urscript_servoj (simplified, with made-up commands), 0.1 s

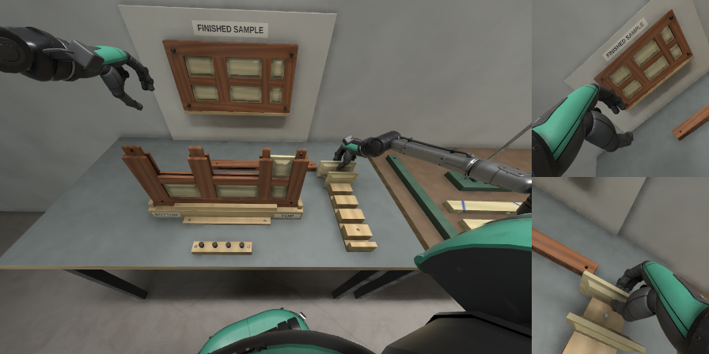R joints 51 76 -64 81 75 -34 30, 540 -491 836, 5 17 -98, 96 -30 -1, 12, tips 17 36 124, 22 63 124, 4 63 123, -10 40 66, -22 39 60. L joints 69 40 -41 100 54 -63 17, 625 117 1145, 39 -20 -90, -80 42 -43, 42, tips 15 -19 125, 24 -75 125, 6 -76 126, -10 -40 66, -22 -39 60. Torso joints 270. Base. Head -18 41. Camera 122 -26 1324, 65 -23 -72, -31 -95 3
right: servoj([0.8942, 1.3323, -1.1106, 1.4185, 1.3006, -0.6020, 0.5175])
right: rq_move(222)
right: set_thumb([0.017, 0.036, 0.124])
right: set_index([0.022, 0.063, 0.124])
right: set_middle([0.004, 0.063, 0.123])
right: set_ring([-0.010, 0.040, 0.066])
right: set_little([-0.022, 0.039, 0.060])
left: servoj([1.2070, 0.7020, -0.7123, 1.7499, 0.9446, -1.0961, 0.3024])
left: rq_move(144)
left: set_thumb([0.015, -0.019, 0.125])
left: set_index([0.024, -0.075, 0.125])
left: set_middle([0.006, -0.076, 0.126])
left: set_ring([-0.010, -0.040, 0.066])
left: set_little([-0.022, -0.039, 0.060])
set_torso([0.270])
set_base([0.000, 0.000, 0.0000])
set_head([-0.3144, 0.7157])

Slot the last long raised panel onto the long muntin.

right: servoj([0.9000, 1.3420, -1.1046, 1.4313, 1.3001, -0.6140, 0.5225])
right: rq_move(255)
right: set_thumb([0.019, 0.059, 0.114])
right: set_index([0.021, 0.053, 0.121])
right: set_middle([0.005, 0.053, 0.119])
left: rq_move(143)
left: set_thumb([0.015, -0.018, 0.125])
left: set_index([0.024, -0.076, 0.126])
left: set_middle([0.006, -0.076, 0.125])
left: set_little([-0.021, -0.039, 0.060])
set_base([0.000, 0.000, -0.0001])
